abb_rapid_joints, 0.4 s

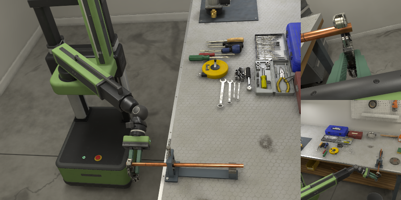R joints -49 131 -62 -53 -108, 710 495 -15, 93 0 -38, 0 -100 0, 19. Torso joints 464. Camera 1557 883 1186, -71 -22 -67, -16 98 -15
MoveAbsJ [-49.5,130.6,-61.8,-52.8,-107.8], vmax, fine, tool0;
g_MoveTo 19.0;
Set_torso [464.1];

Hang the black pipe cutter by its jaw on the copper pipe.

MoveAbsJ [-51.5,158.2,-62.3,-54.4,-106.1], vmax, fine, tool0;
g_MoveTo 0.0;
